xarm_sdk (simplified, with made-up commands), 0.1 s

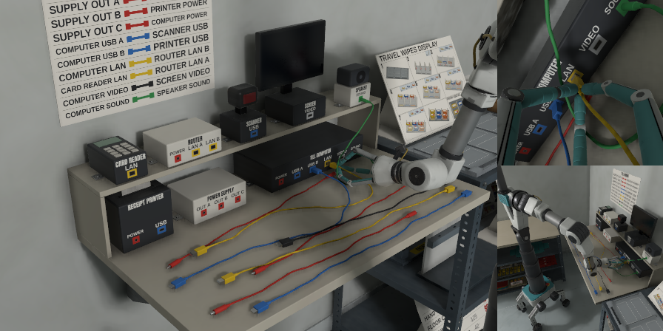R 457 -686 881, 84 -46 -28, -28 7 -96, 5, tips 0 -10 199, 8 4 200, -6 4 200. Base. Camera 107 860 1621, 35 -84 -42, -93 -38 -1
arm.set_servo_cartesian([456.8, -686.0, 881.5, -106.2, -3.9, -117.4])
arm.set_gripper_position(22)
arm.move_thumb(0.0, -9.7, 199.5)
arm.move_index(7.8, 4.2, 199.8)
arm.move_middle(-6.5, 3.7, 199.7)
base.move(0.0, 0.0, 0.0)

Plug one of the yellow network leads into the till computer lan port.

arm.set_servo_cartesian([460.7, -687.7, 880.2, -106.1, -3.9, -117.5])
arm.set_gripper_position(0)
arm.move_thumb(0.0, -9.5, 199.4)
arm.move_index(-2.5, 1.4, 196.3)
arm.move_middle(2.5, 2.5, 196.9)
